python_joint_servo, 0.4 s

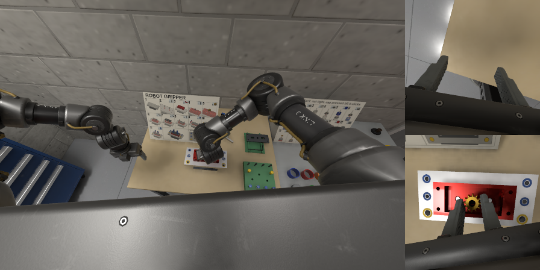R joints 75 -1 -122 109 -70 -44 17, 399 -44 116, 36 4 -93, 11 -99 0, 26. L joints 86 44 -126 119 -57 -20 -20, 385 308 151, 0 0 -100, 0 -100 0, 76. Torso joints 913. Base. Camera 118 -5 793, 51 -3 -86, -6 -100 0
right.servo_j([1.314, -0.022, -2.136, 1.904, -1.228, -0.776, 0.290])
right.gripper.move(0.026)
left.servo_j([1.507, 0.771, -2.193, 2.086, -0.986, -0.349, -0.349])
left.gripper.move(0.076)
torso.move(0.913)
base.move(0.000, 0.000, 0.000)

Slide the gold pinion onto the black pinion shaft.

right.servo_j([1.307, -0.020, -2.139, 1.894, -1.218, -0.782, 0.277])
right.gripper.move(0.000)
